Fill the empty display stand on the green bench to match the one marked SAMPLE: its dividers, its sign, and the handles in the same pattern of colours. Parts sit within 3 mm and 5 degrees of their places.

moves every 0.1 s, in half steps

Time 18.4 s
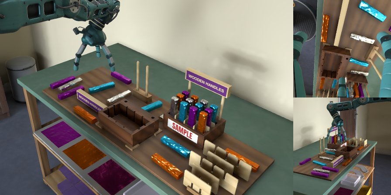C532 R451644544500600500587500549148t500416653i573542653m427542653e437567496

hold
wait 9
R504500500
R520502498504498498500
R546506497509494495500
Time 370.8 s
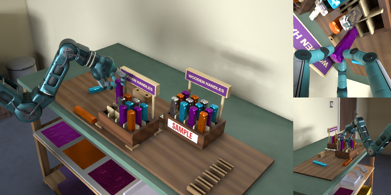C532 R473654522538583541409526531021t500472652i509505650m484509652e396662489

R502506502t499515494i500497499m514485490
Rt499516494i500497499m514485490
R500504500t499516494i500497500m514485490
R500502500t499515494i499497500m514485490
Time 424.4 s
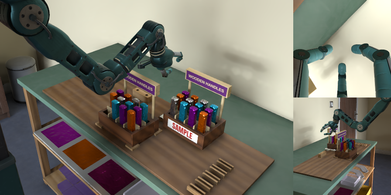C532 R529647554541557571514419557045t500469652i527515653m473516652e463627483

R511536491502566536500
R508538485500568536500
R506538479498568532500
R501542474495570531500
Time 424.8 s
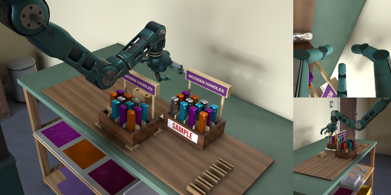C532 R531657549556571543563430533045t500469652i527515653m473516652e465624486

R497544470493572529500
R494546466493572527500
R494546464495570525500
R492548461497570525500
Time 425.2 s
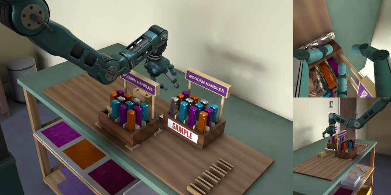C532 R530666542556582513583444500045t500469652i527515653m473516652e466621489

R490548461497572527500
R490548463497570525500
R490544467498564520500
R491540473498556516500
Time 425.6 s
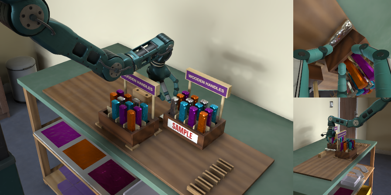C532 R527678533538591483579459454045t500469652i527515653m473516652e470618490

R492532479497546512500
R494524483497534508500
R497512490498518504500
hold
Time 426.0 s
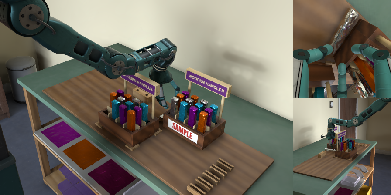C532 R526682530528593475570462439045t500469652i527515653m473516652e472616490

hold
R500516500
R500532500
R502536500
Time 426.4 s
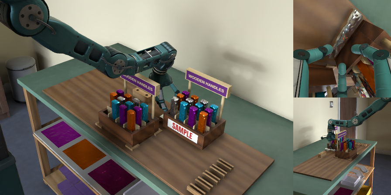C532 R525687530528593475570462439045t500469652i527515653m473516652e473615490

R502534502502500502500
R500528500
R500522500
R500518500
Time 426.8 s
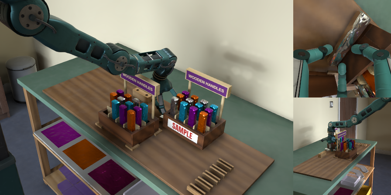C532 R526692530527593475570463439045t500469652i527515653m473516652e474613492

R500512500
R500506500
hold
hold
R494504505498500500500
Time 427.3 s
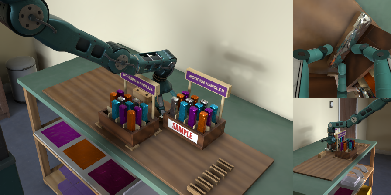C532 R526693530528593475570463439046t500469652i527516653m473516652e475612492

R491506509
R487504511
R485502512
R483502514
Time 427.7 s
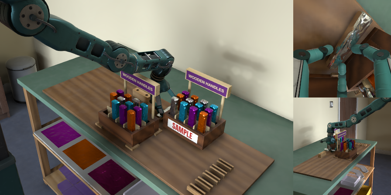C532 R523694532528593475570463439045t500470652i527516653m473516652e474612494

R483502514
R482502516t500498501
R478502519
R478502519
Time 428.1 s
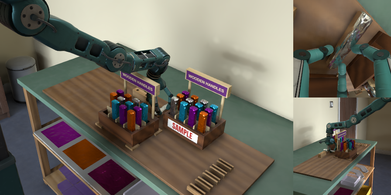C532 R519694535528593475570463439045t500470652i527516653m473516652e472612495

R480502516t500497501
R482500516
R483502514t500496501
R487502511
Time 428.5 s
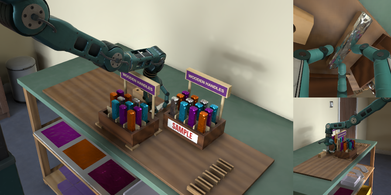C532 R515694539528593475570463439045t500470652i527516653m473516652e469613497

R491500509
R494494505t500495501
R498488502
R500480500t500499500
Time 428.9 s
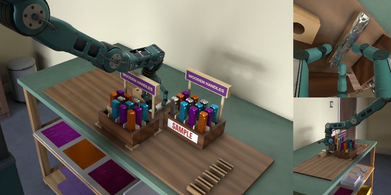C532 R514692540527593475570463439048t500466653i527516653m473516652e468614497

R500472500t500502499
R500462498t500503499
R500458498
R500474500t500501500
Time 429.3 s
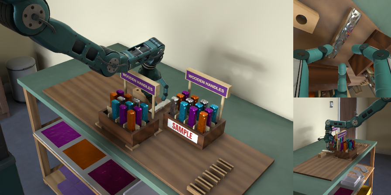C532 R514685540528593475570463439046t500469652i527516653m473516652e467617495

hold
hold
hold
R500498500500484496500t500494500i505503500m495503500
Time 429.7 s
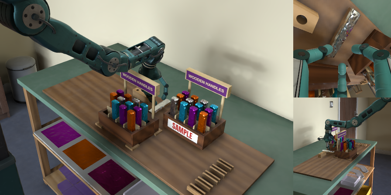C532 R514684540528593475571462440046t500469652i527516653m473516652e467617495

R500498498499466494500t500491500i508505500m492504500
R500498498501452492500i507504500
R500498498501440490500
R502496500497430488500
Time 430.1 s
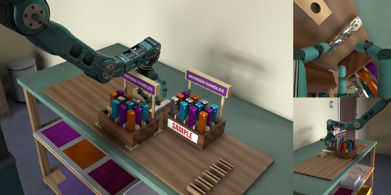C532 R515684540540591487584458465063t500460652i534520653m466520652e463622492

R504496502494426487500
R507494505491424489500
R509494507489422489500
R513490513487420489500
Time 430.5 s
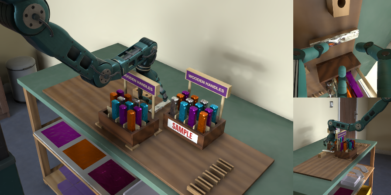C532 R516682542549587508585450518064t500460652i535520653m465520652e460625490

R515490512487422491500
R520486514485422494500
R522484516483422496500
R520482518480422500500
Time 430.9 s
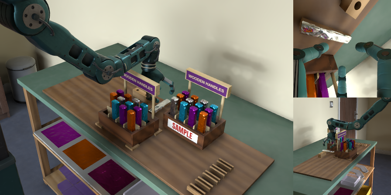C532 R521679545541587528551453572064t500460652i535520653m465520652e462622492

R520484518476424505500
R516490514476424505500
R511496511478424504500
R504506504478424504500
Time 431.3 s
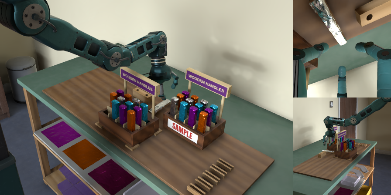C532 R523678548520593530503468595064t500460652i535520653m465520652e468613498

R498514496480422504500
R487520489481422508500
R482520486481426508500
R476518483481432508500
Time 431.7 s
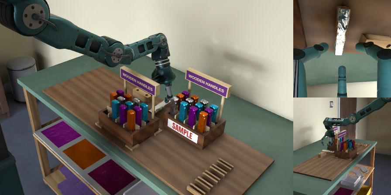C532 R520682545498598522452480585064t500460652i535520653m465520652e470610499

R471516479481440506500
R471512477484452504500
R473510479488464501500
R484506486492480501500
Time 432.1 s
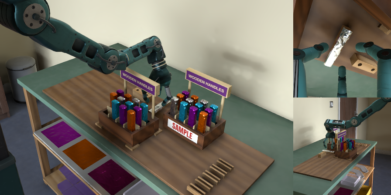C532 R514684541491599509427487567064t500460652i535520653m465520652e465616497

hold
R498500500500500500500
hold
hold
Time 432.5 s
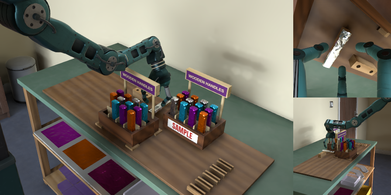C532 R514684540490599508426487566064t500460652i535520653m465520652e465617497

R500516500
R498532500500502498500
R498540500
R498538502
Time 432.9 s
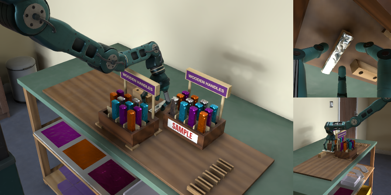C532 R513691540491599508427488567064t500460652i535520653m465520652e465615498

R500532502
R500524502
R500514500
hold
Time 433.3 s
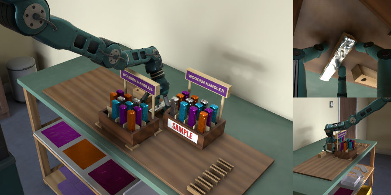C532 R513696541491599508427488567064t500460652i535520653m465520652e467612500

hold
Rt500502500i497498500m502499500
Rt500505500i495497500m504498500
hold
Rt500505500i495497500m504498500
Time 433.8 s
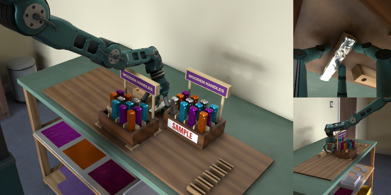C532 R514696541491599508427488567057t500463652i532518653m468519652e467612500

Rt500505500i495497500m504498500
Rt500505500i495497500m504498500
Rt500504500i495497500m504498500
Rt500504500i495497500m504498500
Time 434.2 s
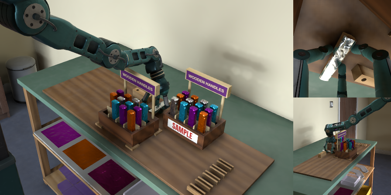C532 R513696541491599508427488567044t500470652i525515653m472516652e467612500

Rt500504500i495497500m504498500
Rt500499500i499500500m504498500
Rt500499500m504497500
Rm505497500
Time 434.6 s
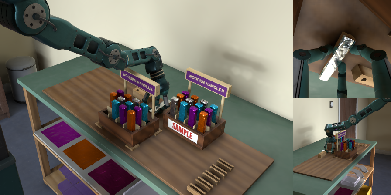C532 R513695541491599508427488567040t500469653i524514653m476514653e467612500

Rm505497500
Rm505497500
Rm506497499
Rm506496499
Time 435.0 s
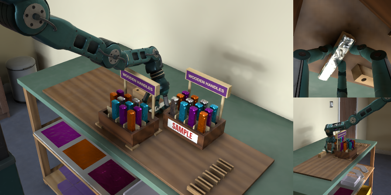C532 R514695541491599508427488567038t500469653i523514653m479512653e467612500

Rm506496499
Rm506496499
Rm507496499
Rm507496499
Rm508496498
Rt500507498i493496497m508495495
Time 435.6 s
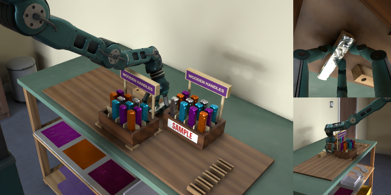C532 R513695541491599508427488567036t500468653i523514653m483510654e467612500

Rt500512496i487492494m514492492
Rt500517494i483490492m518490489
Ri489493495m516490491
Rt500516494i493496497m514491492
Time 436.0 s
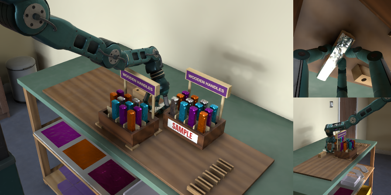C532 R514695541491599508427488567025t500467653i513508649m488507651e467612500

R500498500i496497498m511492493
R500492500i496497498m511492493
R500486500t500517494i496496498m511491493
R500480500i497496498m510491494
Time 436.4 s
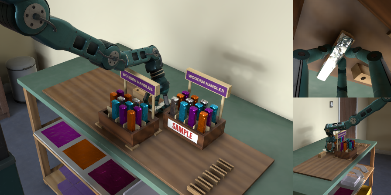C532 R514694541491599508427488567025t500467653i514508649m488507651e466613499

R500476500i497495498m510491494
R498470500i497495498m510490494
R500468500i497495498m510490494
R500470500i497494498m509489494
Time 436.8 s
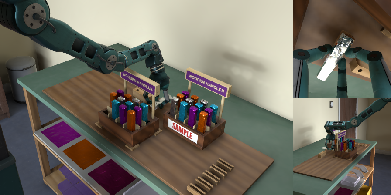C532 R513688541492599508427488567025t500467653i514508649m488507652e464616497

R500474500i498494498m509489494
R500484500i498494498m509488494
R500494500i498493498m508488494
Ri498493498m508488493
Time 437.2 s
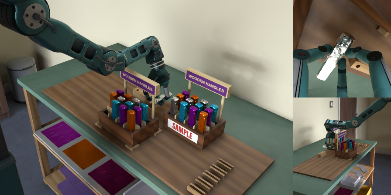C532 R513684541491599508427488567025t500467653i514508649m488507652e464617497

Ri499493498m508488493
R502496502t500518493i499493498m507488493
R504484504i499493498m507488494
R507472505500498502500i500493498m507488494
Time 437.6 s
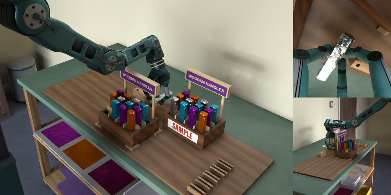C532 R514683541491599508427488567025t500468653i514508649m487507651e464616497

R502466502i500493499m507487495
R495468494500502500500i500493499m507487495
R493482493i500493499m507487495
R496494496i500492498m507487494
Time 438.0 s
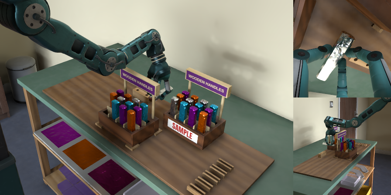C532 R514677541491599508427488567026t500468653i514508649m487507652e464617497

R498498500i500492498m507487494
Ri501492498m507488494
Ri501492499m507488494
R500490500i501492499m507488494e500490500
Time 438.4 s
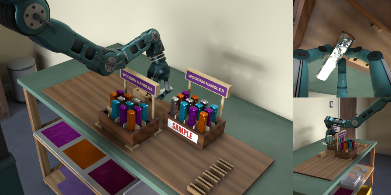C532 R513677541491599508427488567026t500468653i514508649m487507652e464617497

R500472500i501492499m507488494e500472500
R500458500i501492499m507488494e500460500
R500454500i501492499m507488494e500458500
R500460498i501492499m507488494e500460500
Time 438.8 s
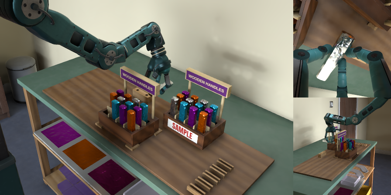C532 R513670541491599508427488567026t500468653i514508649m487507652e464610497

R500472500i501492499m507488495e500466500
Rt500518493i501492499m507488495
R500498500i501492499m507488495
Ri501492499m507488494
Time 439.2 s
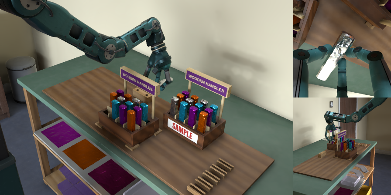C532 R513665541491599508427488567026t500468653i514508649m487507652e464606497

Ri501492499m507488494
Ri501492499m507488494
R494498505498498498500i501492499m507488494
R478492517495492494500i501492499m507488494
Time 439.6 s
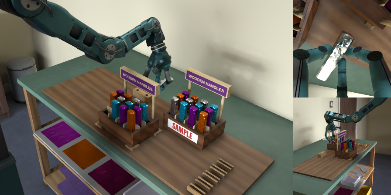C532 R513665541491599508427488567026t500468653i514508649m487507652e464606497

R457486529493488491500i501492499m507488494
R436484539490488483500i501492499m507488494
R420482543491482477500i501492499m507488495
R406482541497468474500i501492499m507488495
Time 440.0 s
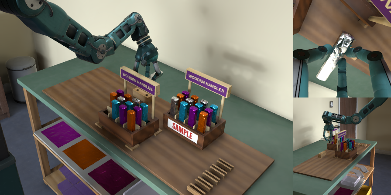C532 R501662549503600501419502559026t500468653i514508649m487507652e453609501

R399486529503454473500i501492499m507488495
R406492508504440477500i501492499m507488494
R412502490502432482500i501492499m507488494
R406516472500436484500i501492499m507488494
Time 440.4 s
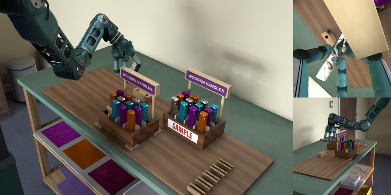C532 R481660552519598508404517521026t500468653i514508649m487507652e436622489

R401528459496440486500i501492498m507488494
R402540453492440499500i501492498m507488494
R406548448487442510500i501492499m507488494
R409552446487444511500i501492499m507488494
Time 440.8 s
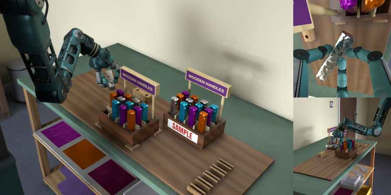C532 R459668542517598511405519476026t500468653i514508649m487507652e426631468

R413556445489442509500i501492499m507488494
R420560447489440509500i501492499m507488494
R428562450489440511500i501492499m507488494
R443562462491446511500i501492499m507488494
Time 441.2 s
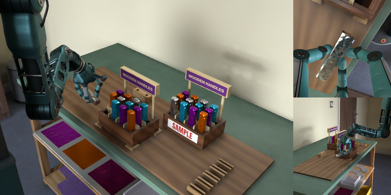C532 R441681531506600507424509436026t500468653i514508649m487507652e424634450

R461560474493458511500i501492499m507488494
R480556486495476509500i501492499m507488495
R494546497i501492499m507488495
R500526500i501492499m507488495
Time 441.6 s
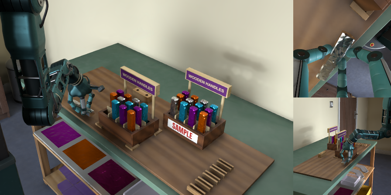C532 R436691527500600504438503421026t500468653i514508649m487507652e424634445

Ri501492499m507488494
Ri501492499m507488494
Ri501492499m507488494
R500502500i501492499m507488494
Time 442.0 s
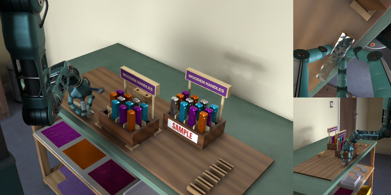C532 R436693527500600504438503422026t500468653i514508649m487507652e424634445

R500506500i501492499m507488494
R500508502i501492498m507488494
R500508502502500500500i501492498m507488494
R500510500i501492499m507488494
